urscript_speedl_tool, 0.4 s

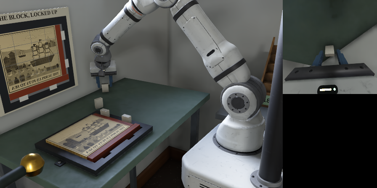R -184 421 1201, -6 90 42, -99 0 -14, 44. Base. Camera 461, -1 37 93, 100 4 0

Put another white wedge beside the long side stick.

speedl(in_tool([0.000, 0.000, 0.000, 0.00, 0.00, 0.00]), a=5)
rq_move(209)
set_base([0.000, 0.000, 0.000])
